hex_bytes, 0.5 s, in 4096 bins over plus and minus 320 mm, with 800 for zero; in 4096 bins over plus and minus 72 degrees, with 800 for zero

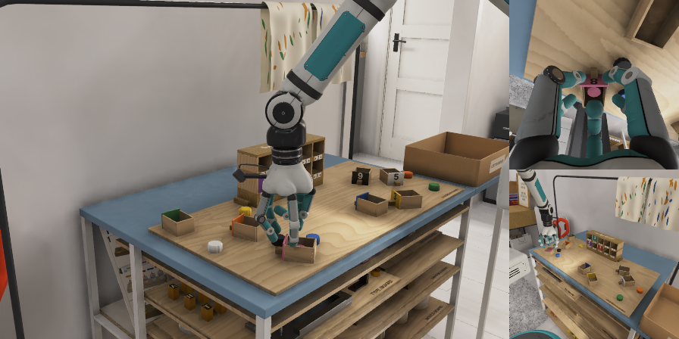R 75 424 947, 6 100 -1, 91 -5 41, 48, tips 0 -35 147, 32 -11 147, 24 33 146, 13 -17 93, -39 -12 146. Base. Camera 487, 0 30 96, 100 -1 0

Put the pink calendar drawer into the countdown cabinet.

82F7B887B71074B802B22800800800800800800800800800800800800800800800800800800
